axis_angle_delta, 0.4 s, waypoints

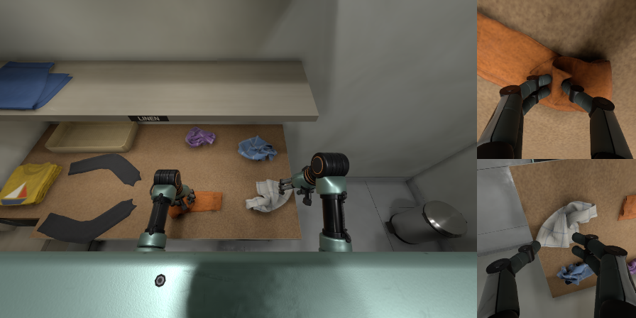R 381 -201 972, 9 17 -98, 9 98 18, 49, tips 0 -34 146, 12 32 146, -12 32 146. L 388 242 824, 0 0 -100, -47 88 0, 17, tips 0 17 146, 12 -16 147, -12 -17 146. Base. Head 0 58. Camera 121 0 1618, 53 0 -85, 0 -100 0

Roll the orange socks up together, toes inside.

right position: -0.1 0.0 0.0; rotation: 0.74 0.44 -0.52 0.3; thumb: 0.0 0.0 0.0; index: 0.0 0.0 0.0; middle: 0.0 0.1 0.0
left position: 0.0 0.0 -0.1; rotation: 0.24 -0.38 -0.89 0.3; gripper: 0.2; thumb: 0.0 -0.8 0.0; index: 0.0 0.7 0.0; middle: 0.0 0.6 0.1
base: 0.0 0.1 0.0
head: -0.1 0.0
